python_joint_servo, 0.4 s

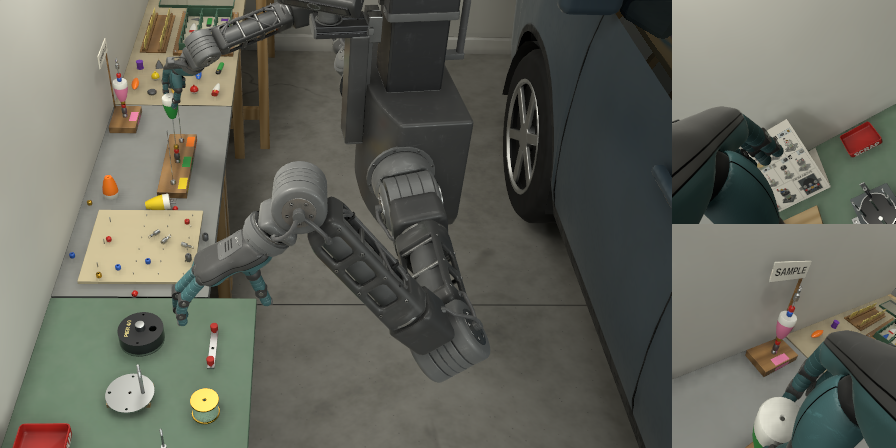R joints 49 92 -60 112 48 -70 103, 493 -550 227, 22 10 -97, 39 -92 0, 22, tips 15 22 125, 15 72 125, 7 44 65, -10 42 58. L joints -10 85 60 104 90 -104 10, 382 529 552, 0 0 -100, -100 0 0, 96, tips 15 12 123, 21 -106 124, 4 -106 125, -13 -107 122. Torso joints 455. Base. Camera 375 1339 1389, -14 -75 -65, -99 15 4
right.servo_j([0.862, 1.600, -1.050, 1.957, 0.834, -1.218, 1.805])
right.gripper.move(0.022)
right.move_thumb(0.015, 0.022, 0.125)
right.move_index(0.015, 0.072, 0.125)
right.move_middle(0.007, 0.044, 0.065)
right.move_ring(-0.010, 0.042, 0.058)
left.servo_j([-0.169, 1.486, 1.049, 1.817, 1.570, -1.810, 0.176])
left.gripper.move(0.096)
left.move_thumb(0.015, 0.012, 0.123)
left.move_index(0.021, -0.106, 0.124)
left.move_middle(0.004, -0.106, 0.125)
left.move_ring(-0.013, -0.107, 0.122)
torso.move(0.455)
base.move(0.000, 0.000, 0.000)

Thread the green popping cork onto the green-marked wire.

right.servo_j([0.766, 1.536, -1.122, 1.893, 0.703, -1.110, 1.916])
right.gripper.move(0.006)
right.move_thumb(0.016, 0.029, 0.124)
right.move_index(0.016, 0.065, 0.124)
right.move_ring(-0.010, 0.041, 0.058)
